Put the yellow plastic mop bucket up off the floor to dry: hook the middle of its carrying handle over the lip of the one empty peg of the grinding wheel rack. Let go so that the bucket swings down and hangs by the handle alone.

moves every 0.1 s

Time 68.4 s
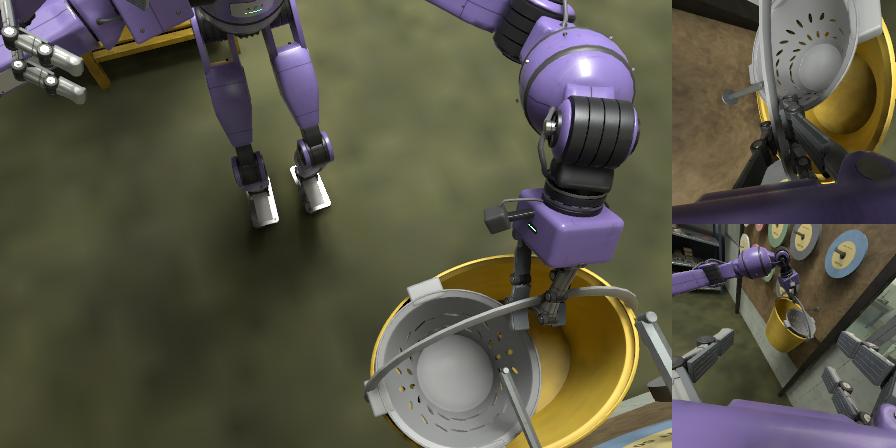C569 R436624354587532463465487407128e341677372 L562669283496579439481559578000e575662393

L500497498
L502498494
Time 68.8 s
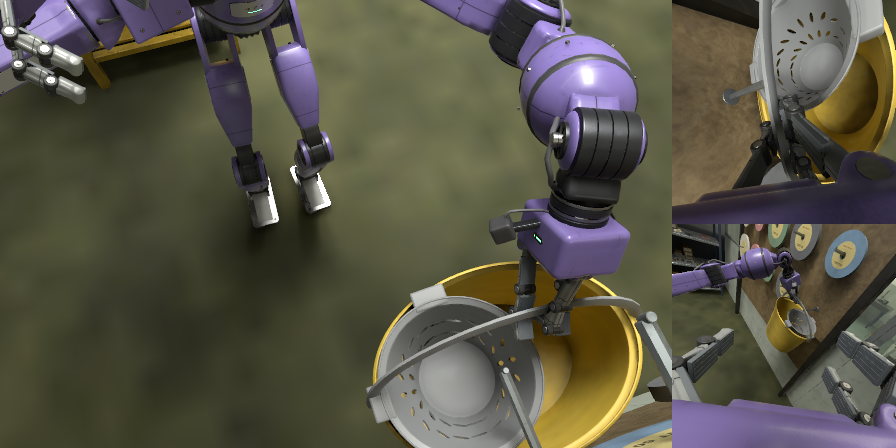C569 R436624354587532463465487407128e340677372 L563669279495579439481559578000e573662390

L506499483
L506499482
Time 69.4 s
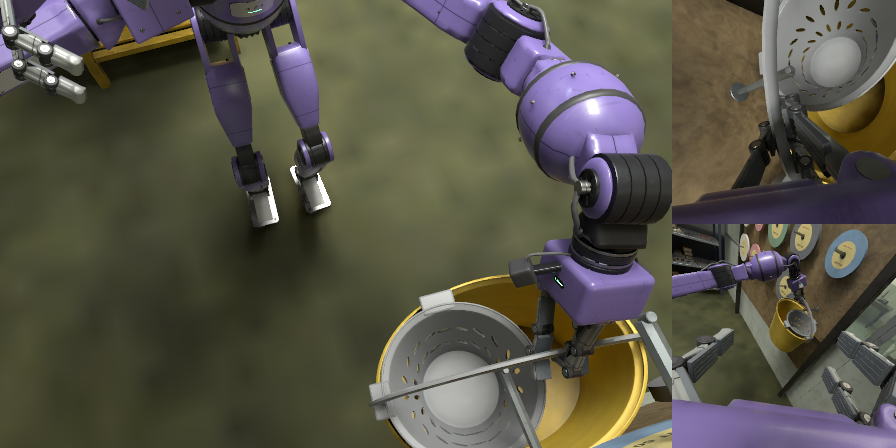C569 R436624355587532462465487407128e340677372 L568670266495579439481559579000e561657381

L505501483
L504504485
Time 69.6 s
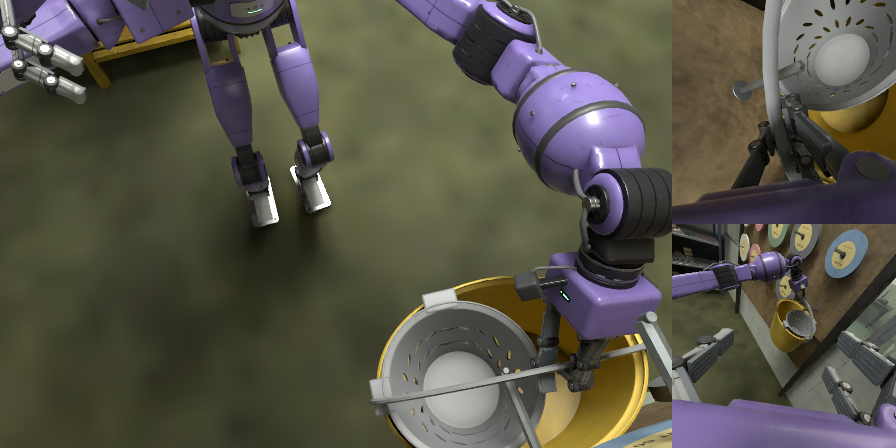C569 R436624355587532462465487407128e340677372 L569671263495579439481559578002e556654378

L503508489
L500510495498500501500
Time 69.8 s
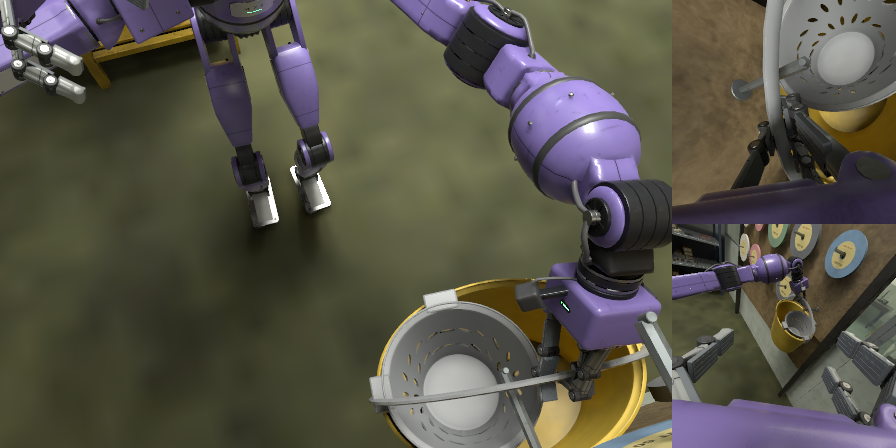C569 R436624355587532462465487407128e340677372 L569674261496579439481560578002e553654376

L500510499
L500509501
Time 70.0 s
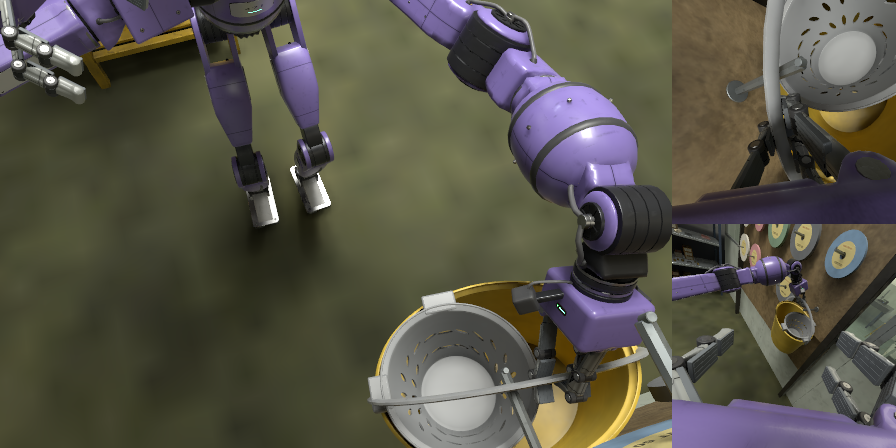C569 R436624355587532463465487407128e340677372 L569676261495578438481560578002e554656376

L500508502
L499506502
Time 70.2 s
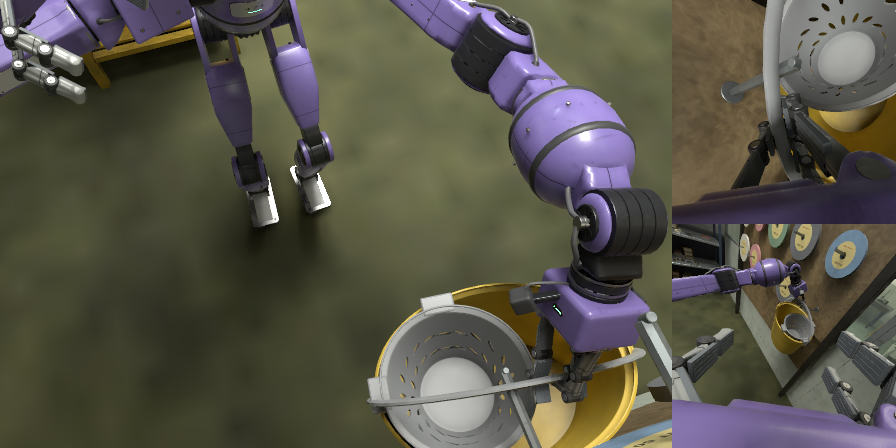C569 R436624354587532463465487407128e341677372 L569678261495578438481560577002e556658377

L500502502
L500502501
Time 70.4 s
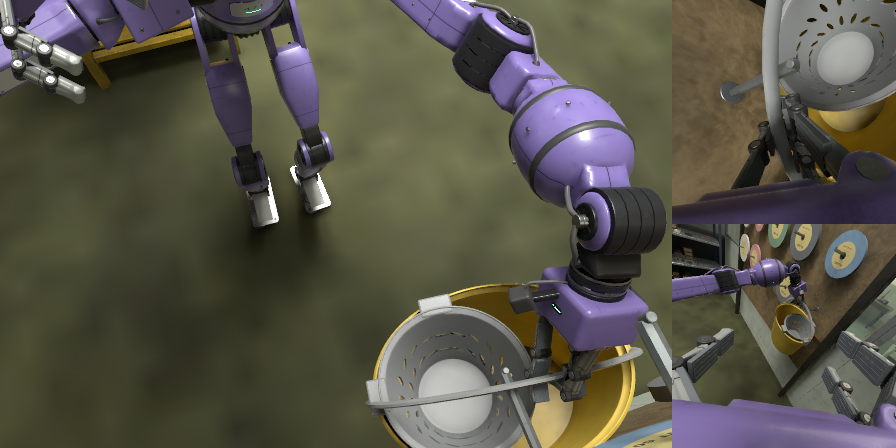C569 R436624355587532463465487407128e341677372 L569678261495578438480560577002e557659378

hold
hold
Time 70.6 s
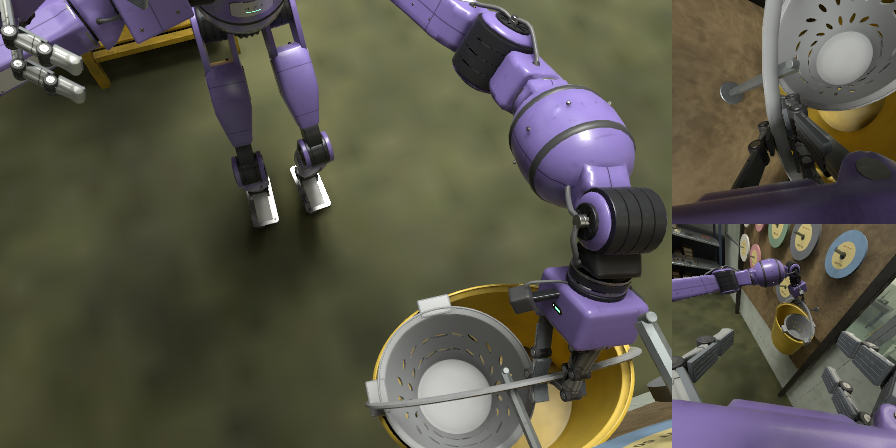C569 R436624355587532463465487407128e341677372 L569678261494578438480560577001e557659378

L500498500499500500500
hold
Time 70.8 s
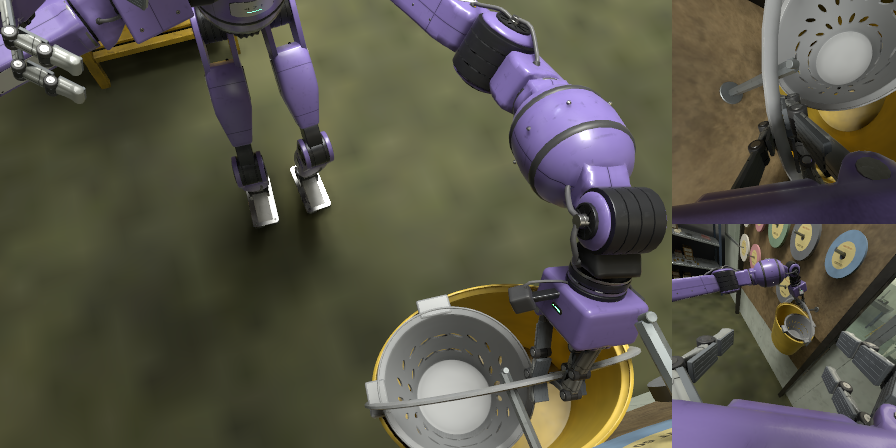C569 R436624355587532463465487407128e341677372 L569678261494578438480560577001e557659378

hold
hold
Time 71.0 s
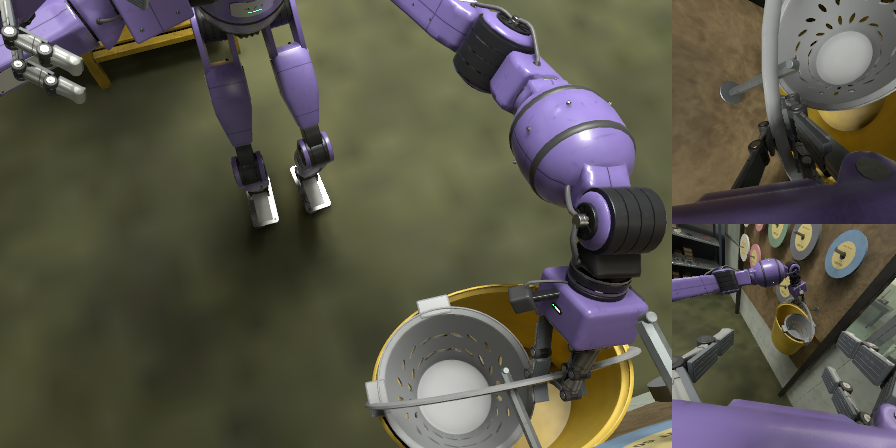C569 R436624355587532463465487407128e341677372 L569678261494578438480560577001e557659378

L500498501499500500500
hold
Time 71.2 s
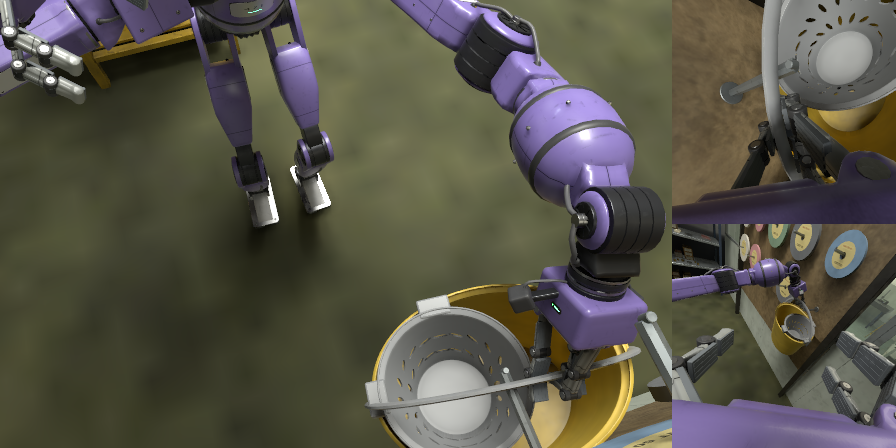C569 R436624354587532463465487407128e341677372 L569678262495578437480560577001e558660378

hold
hold
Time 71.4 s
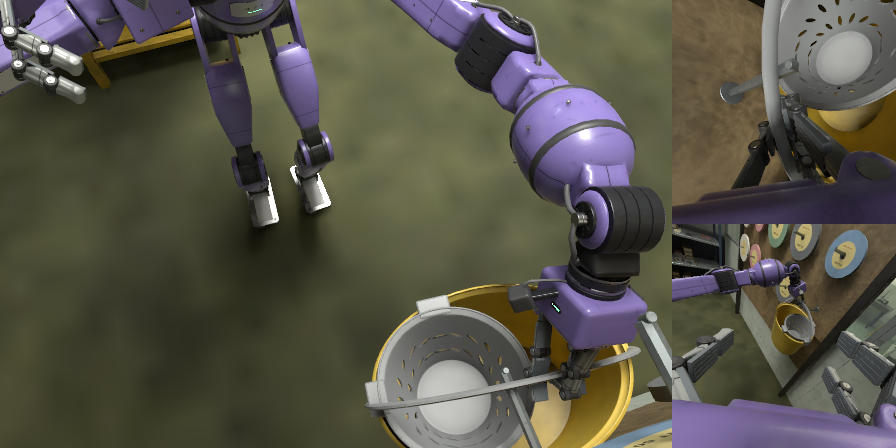C569 R436624355587532463465487407128e341677372 L569678262494578438480560577001e558660378

L500500500500500500540
L500500500500500500540
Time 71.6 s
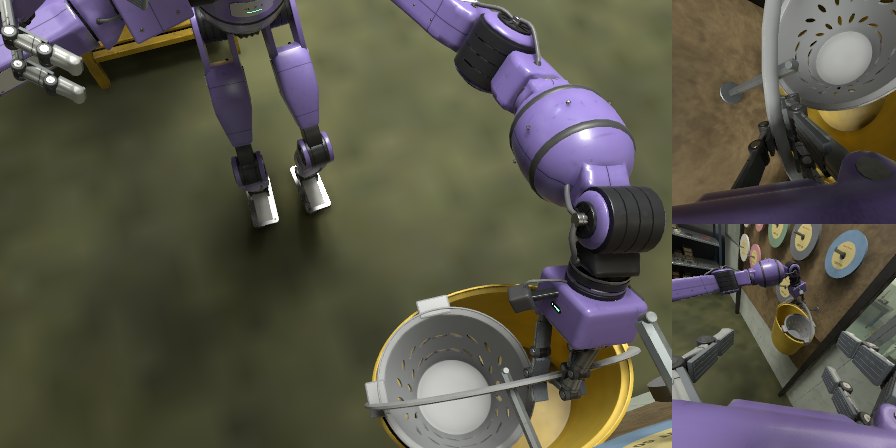C569 R436624355587532463465487407128e341677372 L569678262494578438480560577001e558660378

L500500500500500500540
L500500499500500500540
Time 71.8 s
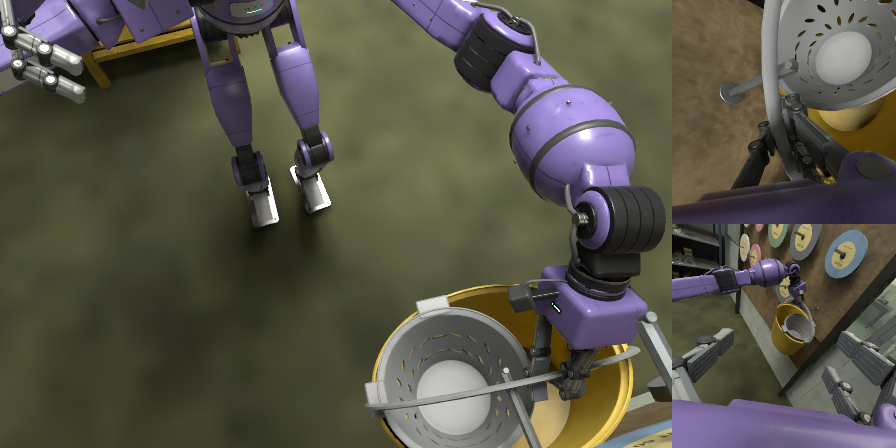C569 R436624355587532463465487407128e341677372 L569678262494578438480560577010e558659378

L500500499500500500540
L500501500500500500528
